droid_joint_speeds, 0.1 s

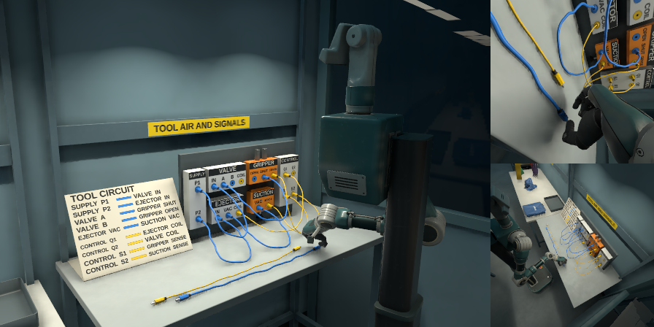R joints -34 12 -1 124 -35 -62 20, 302 -316 25, -6 -55 -84, 98 -19 5, 14, tips 17 27 107, 17 67 108, 6 43 74, -10 40 66, -22 39 59. Torso joints 852. Base. Camera -340 1050 661, 58 -79 -21, -81 -59 1

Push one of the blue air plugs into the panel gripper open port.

[0.09, 0.13, -0.36, -0.25, -0.54, -0.17, 0.34, 0.86, 0.000, 0.000, 0.000, 0.000, 0.000, 0.000, 0.000, 0.000, 0.000, 0.000, 0.000, 0.000, 0.000, 0.000, 0.000, 0.009, 0.000, 0.000, 0.00]
